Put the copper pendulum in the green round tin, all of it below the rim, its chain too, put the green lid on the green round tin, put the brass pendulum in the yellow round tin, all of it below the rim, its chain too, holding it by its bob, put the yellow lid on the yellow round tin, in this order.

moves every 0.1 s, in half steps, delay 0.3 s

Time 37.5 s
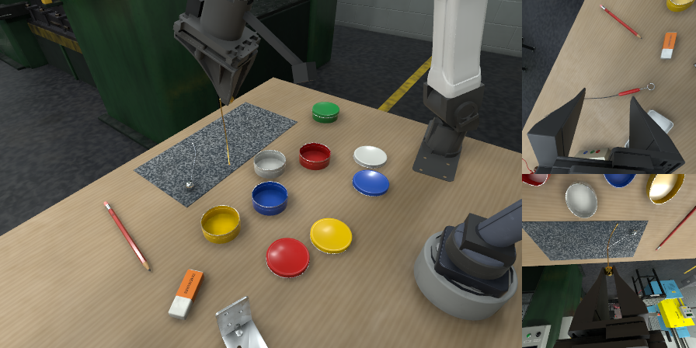C541 R486557357460591513459495409014 L444563275478584549588539473075

R497494418498456503500
R495498417498454503500
R497500421499456502500
R502498428499458502500
R504498441500466500500
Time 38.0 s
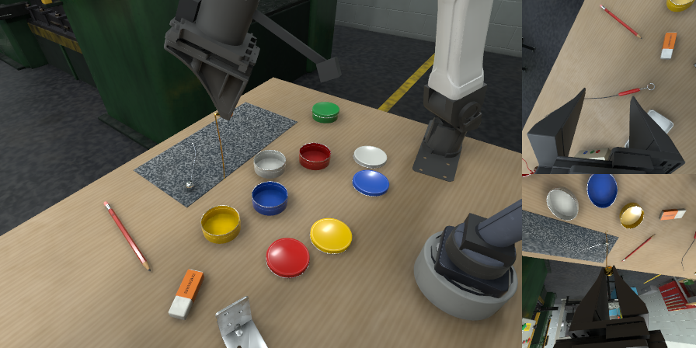C541 R487554340456590497494494400014 L443563275478584549588539473075

R506500457501474498500
R503502472
R502504485499492497500
hold
hold
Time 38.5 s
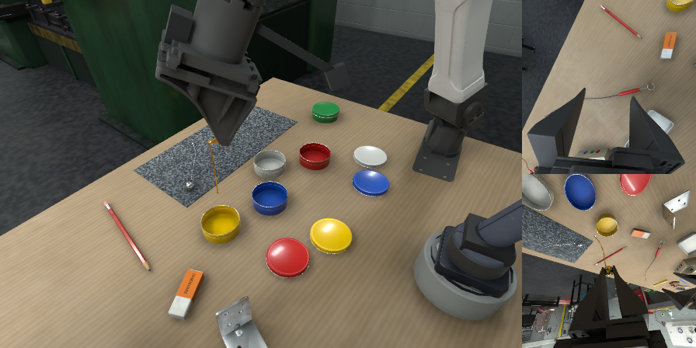C541 R488554326458589485523494403014 L444563275478584549588539473075

hold
hold
hold
hold
hold
